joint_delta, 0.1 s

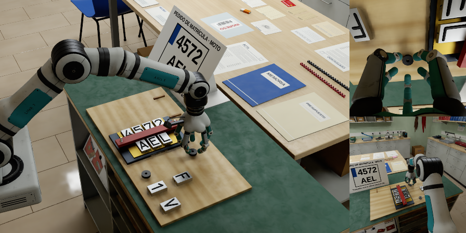R joints 3 41 76 0 62 -40, 699 -31 907, 0 0 -100, 80 60 0, 50, tips 0 -33 147, 31 -10 146, 19 27 146, -20 27 146, -32 -10 146. Torso joints 606. Base. Camera 199 -1145 1990, 28 73 -62, 94 -35 1

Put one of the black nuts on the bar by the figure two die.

R500509508500483500489t500507500i494502500m496495500r504495500l506502500 B500500500
